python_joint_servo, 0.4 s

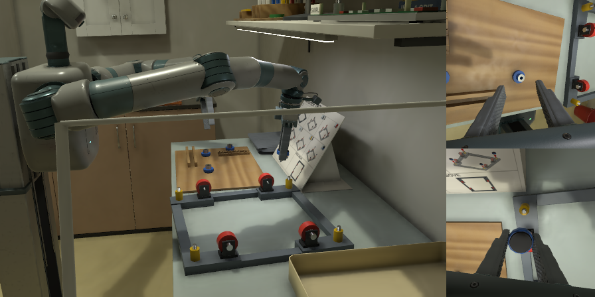R joints 103 0 -118 46 -52 80 -131, 738 22 151, -11 11 -99, -17 -98 -9, 40. L joints 87 75 -80 112 -68 77 50, 518 355 184, 6 -47 -88, 23 -85 47, 54. Torso joints 662. Base. Camera 401 -1333 594, 10 95 -29, 99 -11 -3
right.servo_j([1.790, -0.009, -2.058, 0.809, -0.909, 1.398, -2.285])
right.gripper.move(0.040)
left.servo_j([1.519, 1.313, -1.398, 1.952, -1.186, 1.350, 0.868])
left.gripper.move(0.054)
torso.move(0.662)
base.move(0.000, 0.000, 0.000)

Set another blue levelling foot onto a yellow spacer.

right.servo_j([1.722, -0.108, -2.132, 0.723, -1.028, 1.326, -2.373])
right.gripper.move(0.030)
left.servo_j([1.526, 1.327, -1.541, 1.931, -1.545, 1.514, 0.903])
